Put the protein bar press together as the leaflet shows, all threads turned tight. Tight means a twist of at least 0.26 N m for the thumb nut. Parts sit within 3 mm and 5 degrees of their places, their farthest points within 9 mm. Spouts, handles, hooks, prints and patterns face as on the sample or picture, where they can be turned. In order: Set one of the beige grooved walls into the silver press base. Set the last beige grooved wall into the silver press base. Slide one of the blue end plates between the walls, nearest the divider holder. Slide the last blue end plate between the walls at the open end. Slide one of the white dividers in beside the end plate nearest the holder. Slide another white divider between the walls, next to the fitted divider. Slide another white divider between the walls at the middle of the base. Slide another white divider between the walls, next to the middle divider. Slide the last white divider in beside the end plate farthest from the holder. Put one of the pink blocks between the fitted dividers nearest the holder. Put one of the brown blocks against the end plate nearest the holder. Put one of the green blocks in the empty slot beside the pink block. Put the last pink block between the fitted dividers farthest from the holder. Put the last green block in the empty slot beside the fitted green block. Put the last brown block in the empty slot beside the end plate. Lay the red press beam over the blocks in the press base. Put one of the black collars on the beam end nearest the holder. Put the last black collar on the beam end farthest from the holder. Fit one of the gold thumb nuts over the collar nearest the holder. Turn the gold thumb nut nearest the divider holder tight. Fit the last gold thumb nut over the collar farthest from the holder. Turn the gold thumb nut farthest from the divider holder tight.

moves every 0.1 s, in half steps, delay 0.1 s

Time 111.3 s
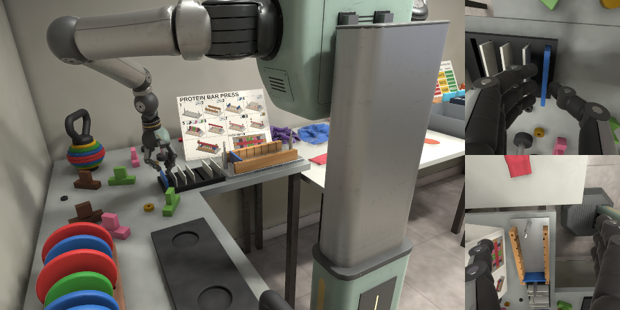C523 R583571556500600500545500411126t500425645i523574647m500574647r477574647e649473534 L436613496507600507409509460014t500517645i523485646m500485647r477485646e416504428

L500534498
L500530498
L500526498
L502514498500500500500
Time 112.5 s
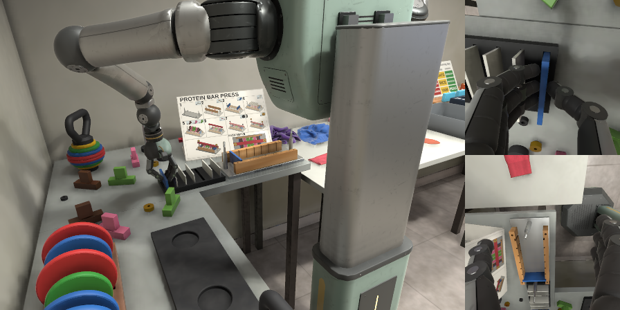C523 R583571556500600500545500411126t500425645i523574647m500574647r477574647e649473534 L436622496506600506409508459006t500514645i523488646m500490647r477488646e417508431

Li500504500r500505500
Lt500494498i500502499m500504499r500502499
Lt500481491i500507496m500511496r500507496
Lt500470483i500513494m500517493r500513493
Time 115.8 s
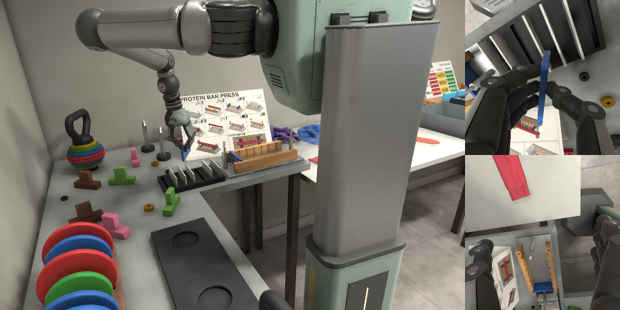C523 R603572562500600500532500405126t500425645i523574647m500574647r477574647e663473531 L455603522511599502401511513002t500511644i523491646m500491646r477491646e420498455

B506496486
hold
hold
hold
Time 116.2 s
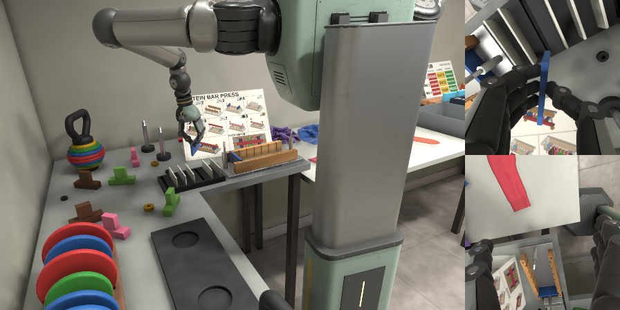C523 R610571562500600500528500404126t500425645i523574647m500574647r477574647e671473529 L460602529511599501402511517002t500511644i523491646m500491646r477491646e423498467

hold
hold
hold
hold
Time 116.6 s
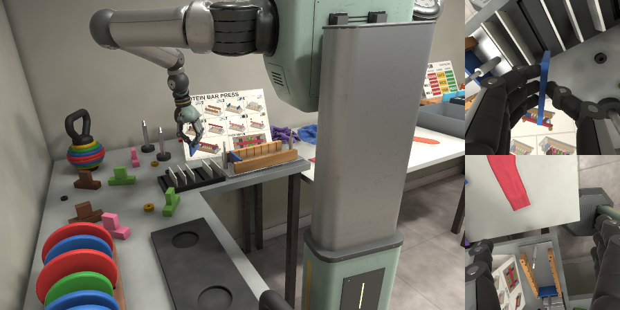C523 R609571563500600500528500404126t500425645i523574647m500574647r477574647e670473529 L459603529511599501402511517002t500511644i523491646m500491646r477491646e423498467

hold
hold
L504498499500504500500
L516496504500510500500
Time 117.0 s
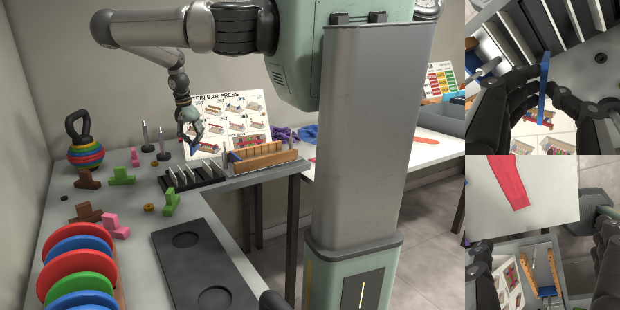C523 R609571562500600500528500404126t500425645i523574647m500574647r477574647e670473529 L459602528511599501402511517002t500511644i523491646m500491646r477491646e423498467

L529492510500520500500i500516492m500519490
L539490512500528500500
L547488513500534500500
L549488513500536500500
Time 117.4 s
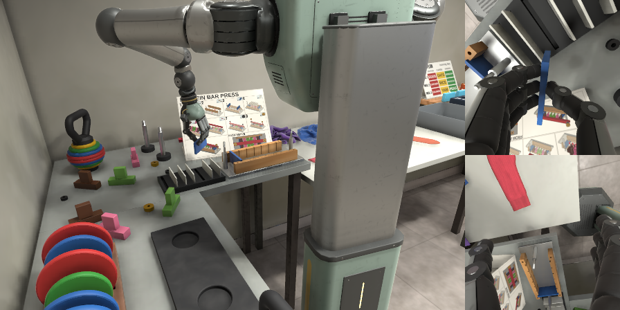C523 R609571563500600500528500404126t500425645i523574647m500574647r477574647e670473529 L466601531511599499406511533002t500511644i523491646m500492646r477491646e425497472

L550488515502538500500
L550488515502538500500
L551488513500538500500
L551488513500536498500e536484548
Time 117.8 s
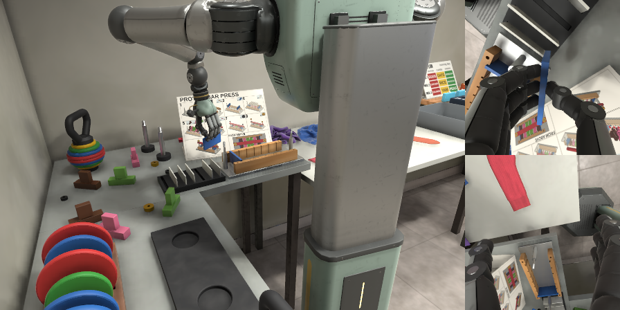C523 R609571563500600500528500404126t500425645i523574647m500574647r477574647e670473529 L476599535510599497419510558002t500511644i523491646m500492646r477491646e430496481

L548488515500536498500e536482546
L548486515500538500500e538488546
L549488513500538500500
L549488513500536500500
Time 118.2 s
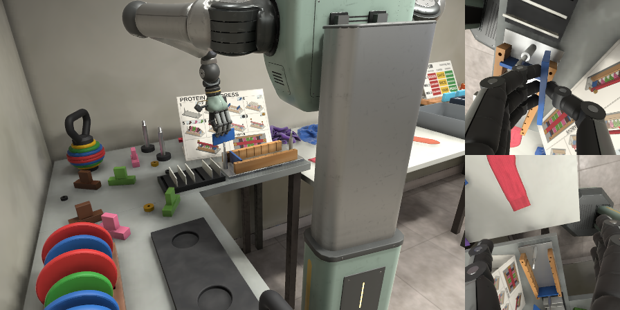C523 R609571563500600500528500404126t500425645i523574647m500574647r477574647e670473529 L487597539509599493439511578002t500511644i523491646m500492646r477491646e437493490

L551488513500536500500
L548490515500536500500
L548490515500538498500
L549490513500538498500t500473484i500515493
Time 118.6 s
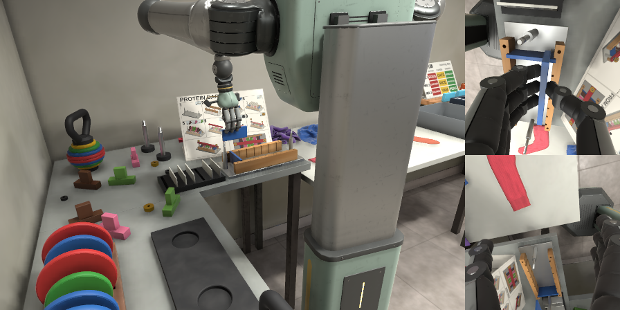C523 R609571563500600500528500404126t500425645i523574647m500574647r477574647e670473529 L498595542507599490463512592002t500511644i523491646m500492646r477491646e445491499

L549492513502538500500
L549492513502536500500
L549492513500536500500
L547494513500536500500e560488533
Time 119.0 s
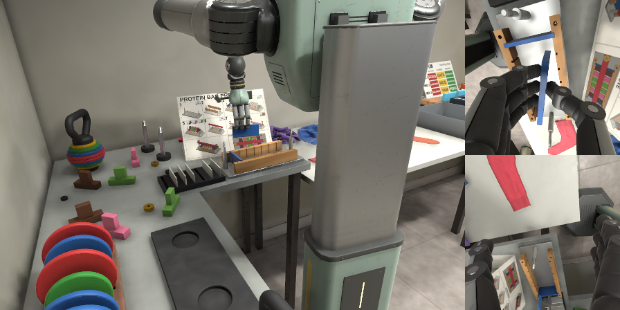C523 R609571563500600500528500404126t500425645i523574647m500574647r477574647e670473529 L509593546505599489490512599002t500511644i523491646m500492646r477491646e455489507

L547496513500538500500
L549496513502538500500
L549496513500536500500
L547498513500536500500
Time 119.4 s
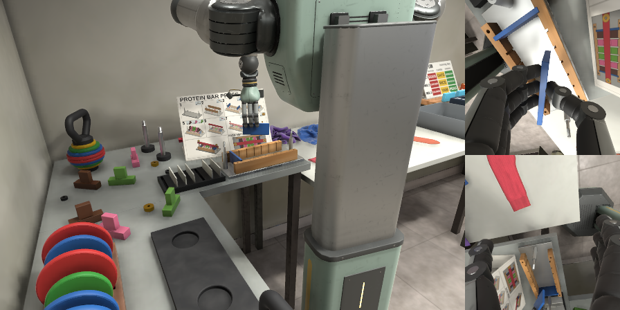C523 R610571563500600500528500404126t500425645i523574647m500574647r477574647e670473529 L519593550501599488518512598002t500511644i523491646m500492646r477491646e467487513

L547500513500536498500
L547502513502538498500
L545502513502538500500
L545504511500538500500
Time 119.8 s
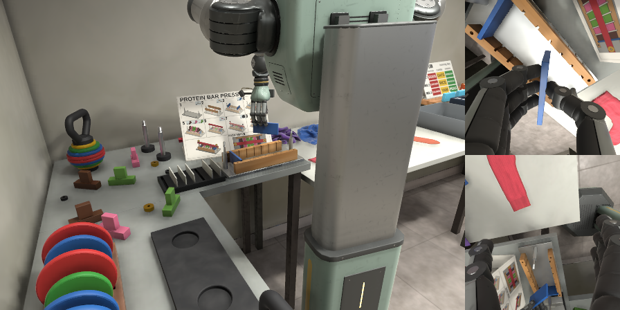C523 R610571563500600500528500404126t500425645i523574647m500574647r477574647e670473529 L530593553498599488545512589002t500511644i523491646m500492646r477491646e480486518

L543506510500536500500
L541508510502536500500
L539512510502536500500
L537514509500536500500
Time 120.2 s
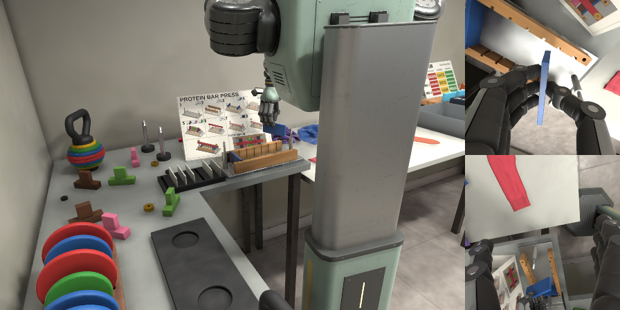C523 R610571563500600500528500404126t500425645i523574647m500574647r477574647e670473529 L539595556494599489568512573002t500511644i523491646m500492646r477491646e493486520

L533518509500536500500
L527524506500536500500e546528505
L525528506502536500500e534542505
L520532503502530500500e532540503
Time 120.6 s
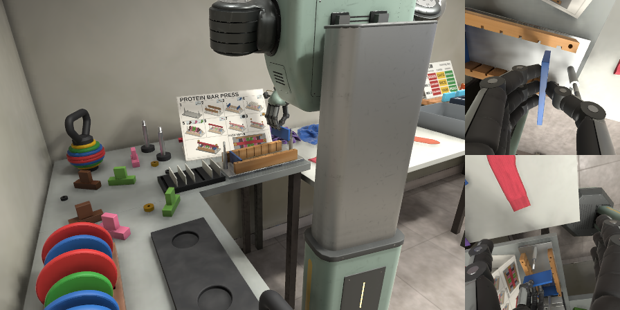C523 R610571563500600500528500404126t500425645i523574647m500574647r477574647e670473529 L546600559490599490585513551002t500511644i523491646m500492646r477491646e504489522

L512532502500518500500e524532503
L504526499
L498514498
hold
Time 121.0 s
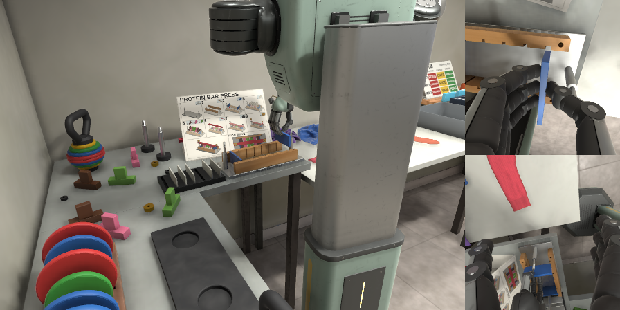C523 R610571563500600500528500404126t500425645i523574647m500574647r477574647e670473529 L549606560489599491590513541002t500511644i523491646m500492646r477491646e508496522

L499498496
Lt500473485m500520490r500517492
hold
hold
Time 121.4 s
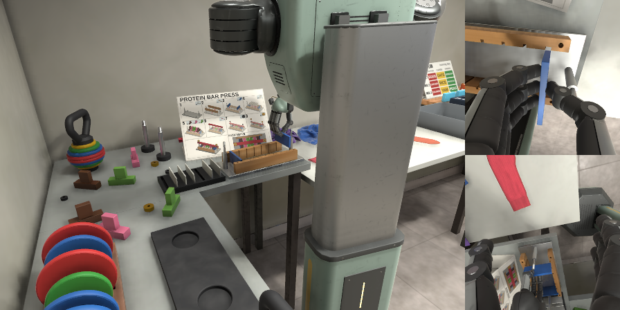C523 R610571563500600500528500404126t500425645i523574647m500574647r477574647e670473529 L549607560489599491590513542002t500511644i523491646m500492646r477492646e509496522

L498498498500502500500
hold
L496502497500500498500
L494506497503500496500
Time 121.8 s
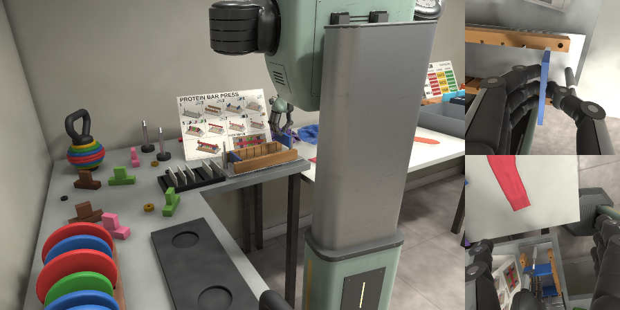C523 R610571563500600500528500404126t500425645i523574647m500574647r477574647e670473529 L549607560489599491590513541002t500511644i523491646m500492646r477492646e509496522

L492508497503502494500
L492508497
L494506497500500498500
L498508498e500520502
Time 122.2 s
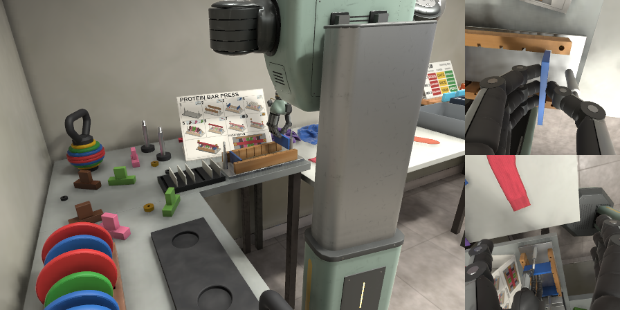C523 R609571563500600500528500404126t500425645i523574647m500574647r477574647e670473529 L548609560492599493591510540002t500511644i523491646m500492646r477492646e506497522

L500508498e500526500
L499508496e502520502
Le502514500
hold
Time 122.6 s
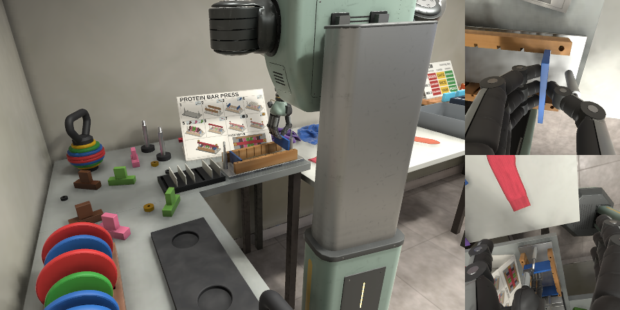C523 R610571562500600500528500404126t500425645i523574647m500574647r477574647e670473529 L548610560492599493591510540002t500511644i523492645m500492646r477492646e505500522

hold
hold
L498500500
L498494500
L496490497
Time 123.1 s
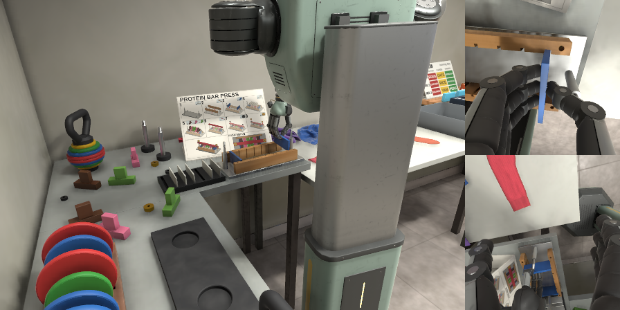C523 R610571563500600500528500404126t500425645i523574647m500574647r477574647e670473529 L548610560492599493591510541002t500511644i523492645m500492646r477492646e505501522

L499488496
L499490496
hold
hold
